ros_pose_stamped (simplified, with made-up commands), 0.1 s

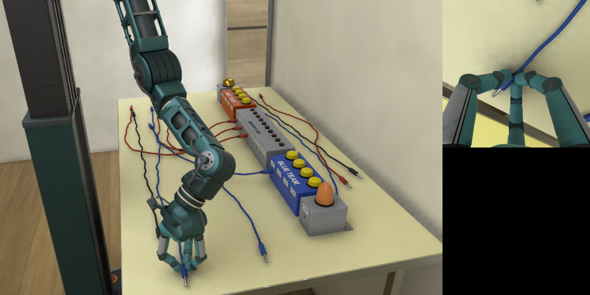R 157 -382 797, -1 0 -100, 99 17 -1, 4, tips 0 -17 152, 5 3 150, -7 4 150. Base. Camera 90 -1057 1417, 19 87 -45, 98 -22 -1
pose: {position: {x: 0.1571, y: -0.3819, z: 0.7968}, orientation: {x: -0.643, y: -0.765, z: 0.002, w: 0.003}}
gripper: {position: 0.0044}
thumb: {thumb_x: 0.0000, thumb_y: -0.0169, thumb_z: 0.1521}
index: {index_x: 0.0055, index_y: 0.0032, index_z: 0.1502}
middle: {middle_x: -0.0072, middle_y: 0.0041, middle_z: 0.1499}
base: {forward: 0.0000, left: 0.0000, turn_left: 0.000}

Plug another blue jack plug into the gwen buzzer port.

pose: {position: {x: 0.1593, y: -0.3824, z: 0.8092}, orientation: {x: -0.633, y: -0.774, z: 0.002, w: 0.003}}
gripper: {position: 0.0096}
thumb: {thumb_x: 0.0000, thumb_y: 0.0041, thumb_z: 0.1401}
index: {index_x: -0.0159, index_y: -0.0099, index_z: 0.1322}
middle: {middle_x: 0.0136, middle_y: -0.0081, middle_z: 0.1340}
